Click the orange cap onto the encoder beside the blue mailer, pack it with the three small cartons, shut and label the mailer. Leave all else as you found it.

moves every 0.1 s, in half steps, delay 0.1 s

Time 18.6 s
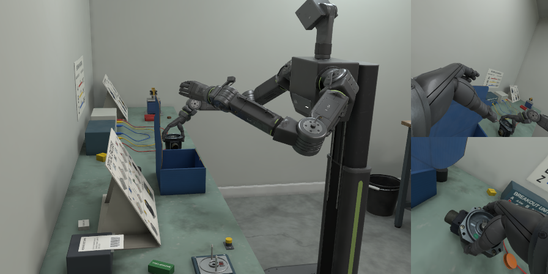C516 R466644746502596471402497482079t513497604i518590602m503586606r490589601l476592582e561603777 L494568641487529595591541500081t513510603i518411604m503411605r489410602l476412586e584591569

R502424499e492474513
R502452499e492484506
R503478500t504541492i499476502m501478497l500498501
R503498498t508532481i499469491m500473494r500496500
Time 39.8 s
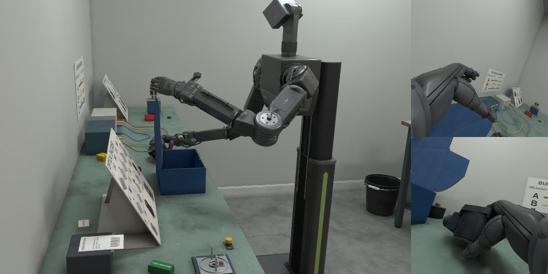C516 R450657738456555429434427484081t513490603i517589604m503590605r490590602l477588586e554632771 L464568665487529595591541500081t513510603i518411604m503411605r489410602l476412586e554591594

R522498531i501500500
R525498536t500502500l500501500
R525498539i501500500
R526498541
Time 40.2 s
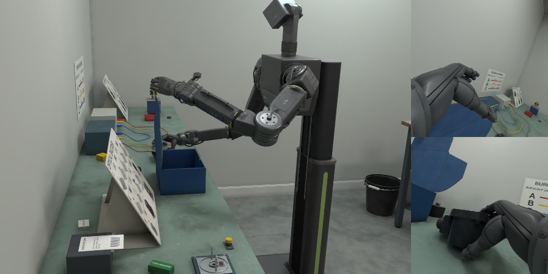C516 R453657743456555429434427484081t513490603i518588605m503590605r490590602l477587586e557632773 L464568665487529595591541500081t513510603i518411604m503411605r489410602l476412586e554591594

R527498539t500501500
R525490536t499498500
R522480531
R516460523
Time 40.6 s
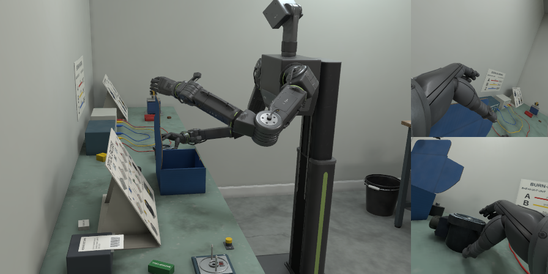C516 R457656749456555429434427484081t513490603i518588605m503590605r490590602l477587586e561632777 L464568665487529595591541500081t513510603i518411604m503411605r489410602l476412586e554591594

R509440513e518492536
R506424505e515488543
R504416502
R503416500
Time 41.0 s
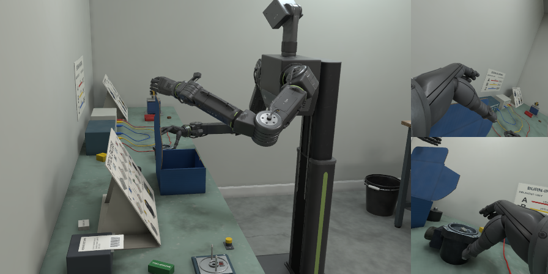C516 R458647752456556430433427484081t512490603i518588605m503590605r490590602l477587586e564631782 L464568665487529595591541500081t513510603i518411604m503411605r489410602l476412586e554591594

R502424499
R503442498
R502464499
hold
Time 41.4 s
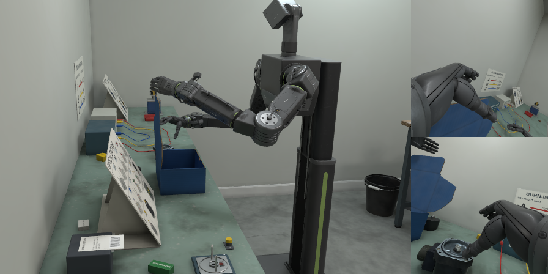C516 R458635752456556430433427484081t512490603i518588605m503590605r490590602l477587586e565628789 L464568665487529595591541500081t513510603i518411604m503411605r489410602l476412586e554591594

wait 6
R501500502
hold
hold
hold
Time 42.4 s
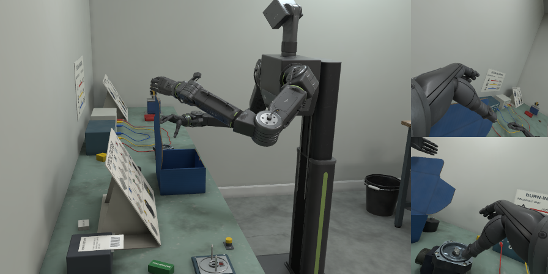C516 R458634752456555429434427484081t512490603i518588605m503590605r490590602l477587586e565628789 L464568665487529595591541500081t513510603i518411604m503411605r489410602l476412586e554591594

R503498500
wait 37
Rt500499500i500502499
Rt500495498i500508497m500503499r500501499
Rt500488494i500515492m500510495r500507496l499504497
Rt499484489i500519488m500515490r500511494l499508495
Rt499485489i500516488m500514490r500517489l498514488
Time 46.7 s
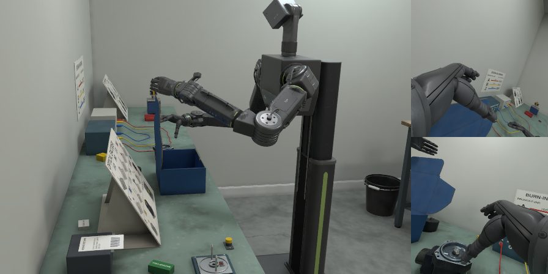C516 R458634752456555429434427484081t512482600i518596601m503596602r490594600l477588586e565628789 L464568665487529595591541500081t513510603i518411604m503411605r489410602l476412586e554591594

Rt499490491i500512490m500512491r500512491l498516486
Ri500508492m500507494r500508494
Ri500503497r500505495
Rt501499499i500500499l499503496
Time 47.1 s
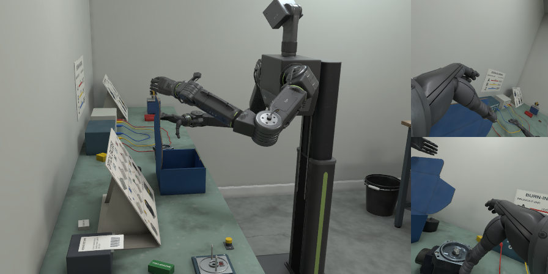C516 R458634752456555429434427484081t511469589i518611590m503610592r490608590l475603573e565628789 L464568665487529595591541500081t513510603i518411604m503411605r489410602l476412586e554591594

R500500500503500498500t501504504i500493505m500495504r500496503l501498502
R497502500509498492500m500495504r500495504
R492504499517496483500m500496504
R488506496523494474500t501503502m500498502l500501499
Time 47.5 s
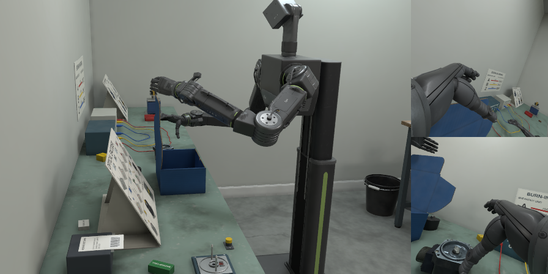C516 R458635752458558431432429482081t512472592i518605594m503606594r490606592l476600576e565627790 L464568665487529595591541500081t513510603i518411604m503411605r489410602l476412586e554591594

R485508496527494469500t500504502i500497502
R483510497530494467500t500499499i500500501
R482510498533494467500t500501501i500498501m500498501
R482512498533494467500t500509506i500494503m500496502e433436544
